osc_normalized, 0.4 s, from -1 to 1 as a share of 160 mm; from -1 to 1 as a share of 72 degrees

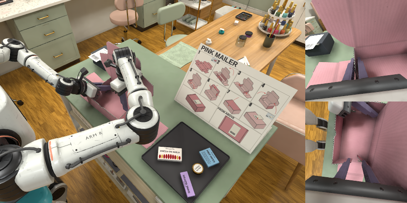R 510 -106 80, 2 0 -100, 100 -1 2, 46. L 559 106 23, 82 -1 -57, -2 -100 0, 13. Base. Camera 107 -594 776, 51 45 -74, 66 -75 0

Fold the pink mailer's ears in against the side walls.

[0.000, 0.000, 0.000, 0.000, 0.000, 0.000, 0.27, 0.017, 0.002, -0.005, -0.003, -0.001, -0.004, 1.00, 0.000, 0.000, 0.000]
